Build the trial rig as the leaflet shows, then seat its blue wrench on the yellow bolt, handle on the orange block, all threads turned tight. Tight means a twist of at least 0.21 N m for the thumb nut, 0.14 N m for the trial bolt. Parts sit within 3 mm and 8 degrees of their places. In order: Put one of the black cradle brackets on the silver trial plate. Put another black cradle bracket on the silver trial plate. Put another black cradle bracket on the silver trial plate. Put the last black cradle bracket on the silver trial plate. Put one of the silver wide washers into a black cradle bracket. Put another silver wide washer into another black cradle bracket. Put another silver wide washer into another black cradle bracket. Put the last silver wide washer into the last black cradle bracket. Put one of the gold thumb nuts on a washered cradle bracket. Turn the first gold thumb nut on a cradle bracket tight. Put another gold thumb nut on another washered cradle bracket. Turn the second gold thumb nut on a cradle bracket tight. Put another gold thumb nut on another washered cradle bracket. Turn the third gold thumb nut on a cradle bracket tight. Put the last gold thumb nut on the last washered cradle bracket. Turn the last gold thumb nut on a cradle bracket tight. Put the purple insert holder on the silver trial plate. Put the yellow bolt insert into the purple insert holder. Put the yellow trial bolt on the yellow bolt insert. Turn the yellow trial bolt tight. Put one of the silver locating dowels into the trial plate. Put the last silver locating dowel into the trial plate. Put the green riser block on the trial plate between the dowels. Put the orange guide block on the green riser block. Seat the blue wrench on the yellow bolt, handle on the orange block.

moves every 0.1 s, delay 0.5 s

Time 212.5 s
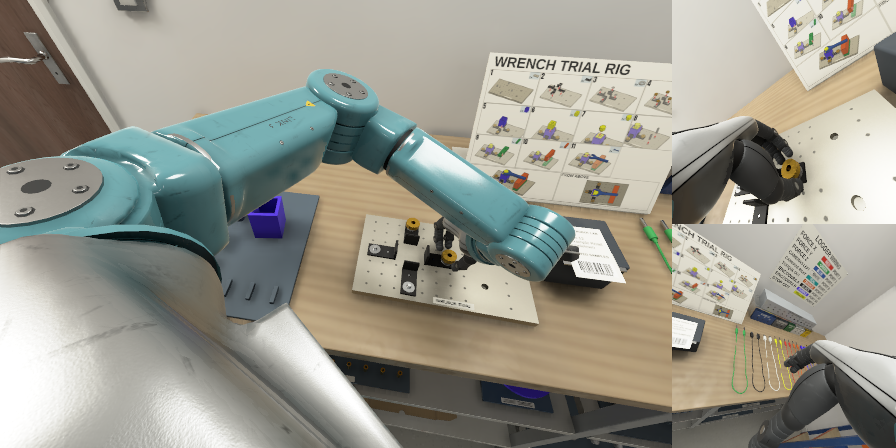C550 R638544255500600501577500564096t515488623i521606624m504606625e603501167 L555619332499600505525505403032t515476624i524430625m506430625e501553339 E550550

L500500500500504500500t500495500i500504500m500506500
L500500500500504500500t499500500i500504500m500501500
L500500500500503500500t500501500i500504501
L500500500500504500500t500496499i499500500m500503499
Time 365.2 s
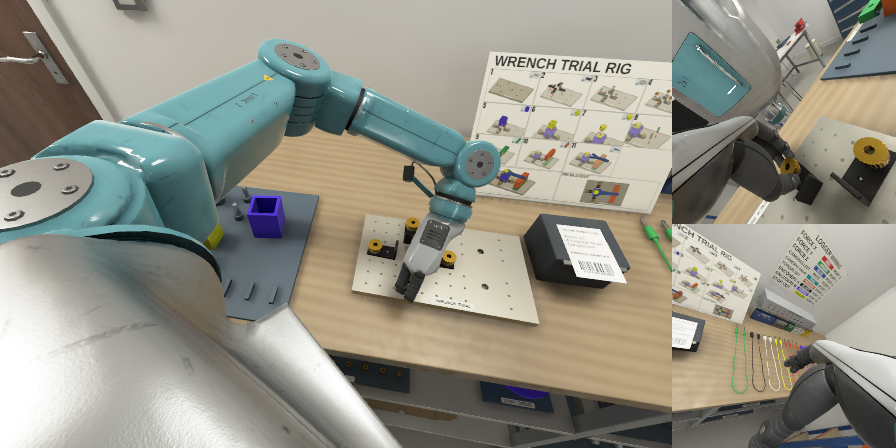C550 R638544255500600501577500564096t515488623i521606624m504606625e603501167 L534620318497600495564505577018t516470624i524436625m506437624e492547345 E550550

L498499502501507500500
hold
Lt493464483i498519493
Lt495472489i499515495m500507497
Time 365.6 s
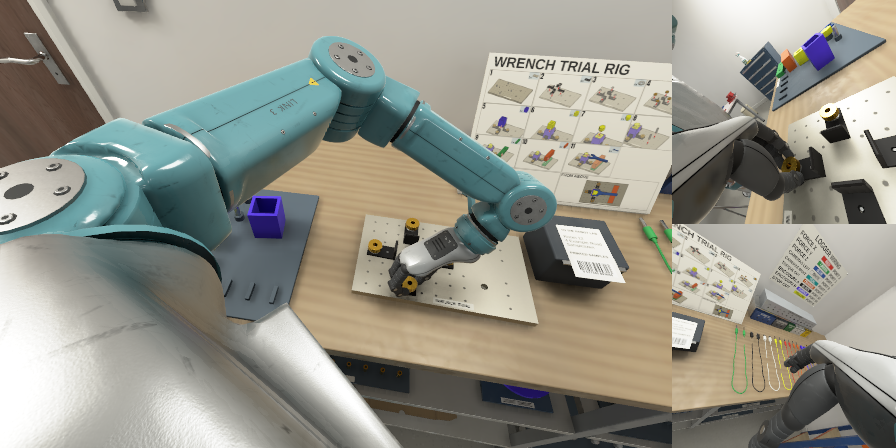C550 R638544255500600501577500564096t515488623i521606624m504606625e603501168 L534621317495600499598505517018t521470624i523435625m505440623e503545340 E550550

L498500503501498500500t497490497i500505499m500503499
L498500503501495500500t500501500i500499500m500499500
L498500503501494500500t500501500i499499500m500499500
L499499503501492500500t500501500i499498500m500498500
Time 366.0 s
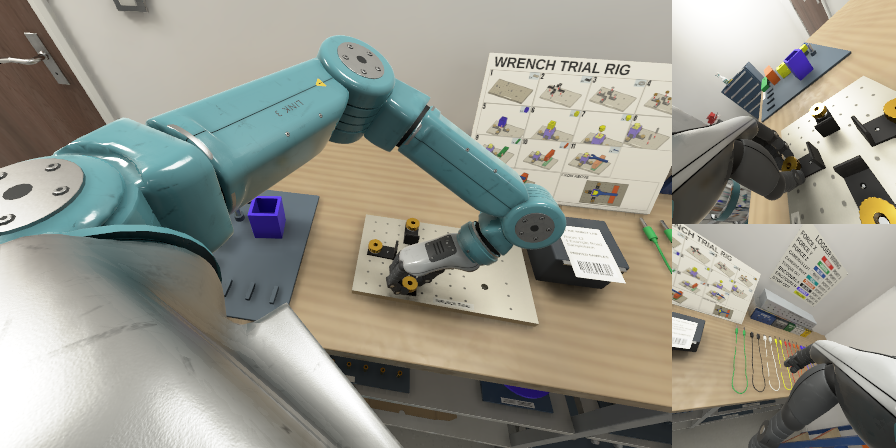C550 R638544255500600501577500564096t515488623i521606624m504606625e603501167 L534621317495600499600505507017t522470624i523435625m505440623e503544339 E550550

L500498502501485500500t500501500i500497500m500497500
L500496502501475500500t499504499i500495500m500495500e489498507
L499495502501460500500t496504499i501497500m501493500e479498512
L499495501501448500500t495503500m501495501e469500516
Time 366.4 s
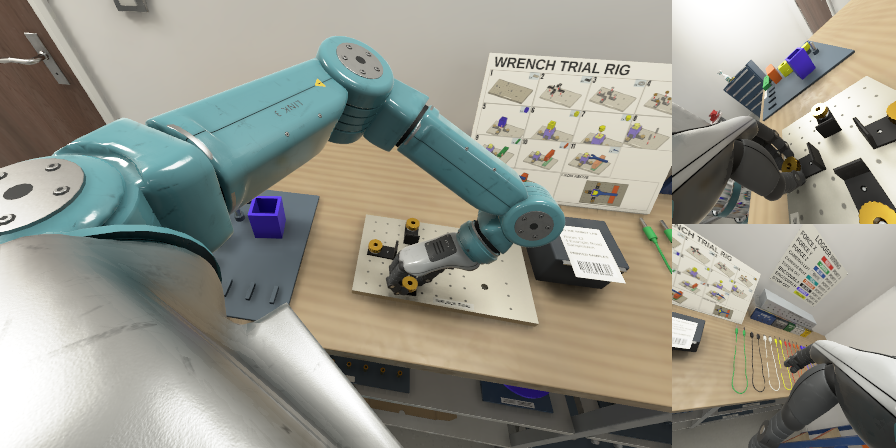C550 R638544255500600501577500564096t515488623i521606624m504606625e603501168 L534621317495600499599505512021t522473624i524434625m505439624e503545340 E550550

L499499501500442500500m501497501e459502518
L499503501500443499500t497500501
L500506501500452500500
L500505500499465500500e469502508
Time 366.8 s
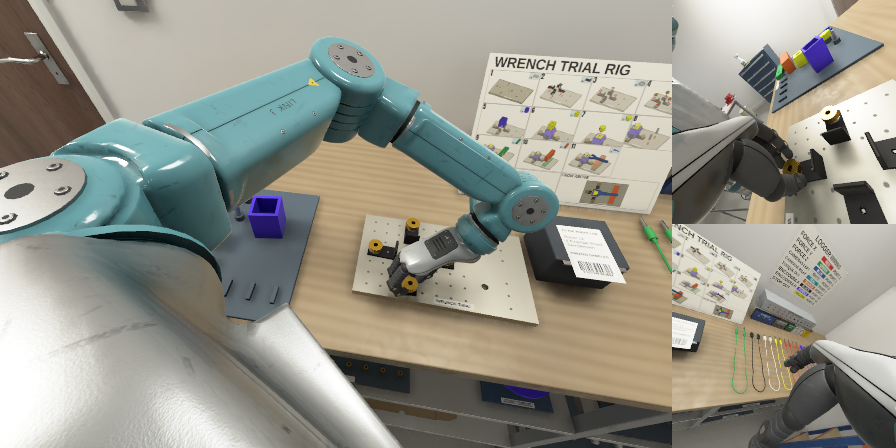C550 R638544255500600501577500564096t515488623i521606624m504606625e603501167 L534619318495600498592505539028t521476624i523430625m505435624e498545343 E550550

L500504500499481499500t499499500m500499500
L500502501500494499500
hold
hold
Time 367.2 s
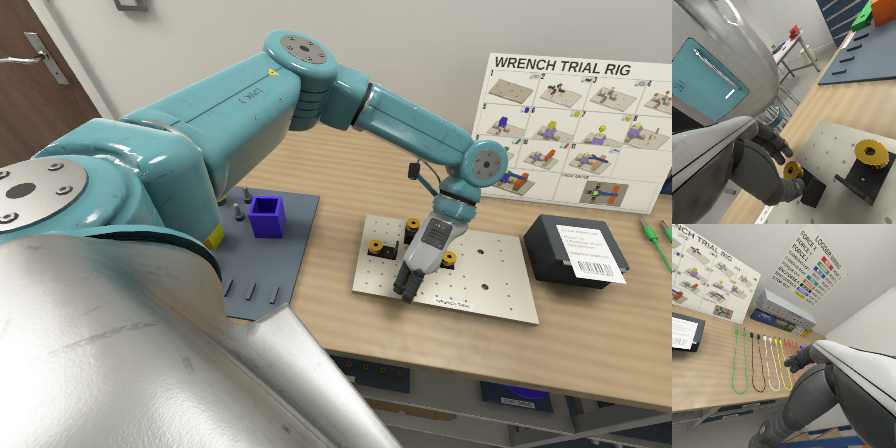C550 R638544255500600501577500564096t515488623i521606624m504606625e603501167 L534619318498600496534505594033t516478624i524430625m506430625e481546349 E550550

L500500500500502500500t500495500i500505500m500505500
L500500500500503500500i500510500m500511500
L500500500500503500500t500495500i500510500
L500500500500504500500t500496499i500499500m500499500
